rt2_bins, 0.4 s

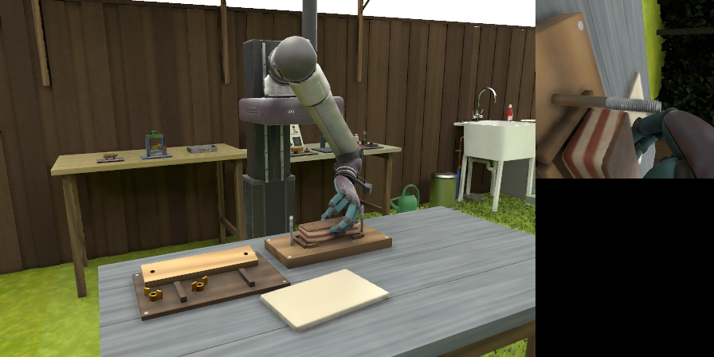R 407 -49 59, 0 -70 -71, 100 0 0, 47, tips 15 13 124, 24 75 125, 6 75 125, -10 43 56, -22 42 50. Base. Camera 1225 -573 397, -90 39 -21, 40 92 -2

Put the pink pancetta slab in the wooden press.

0 128 128 124 128 128 128 170 128 128 128 128 128 128 128 128 128 128 128 128 128 128 128 128 128 128
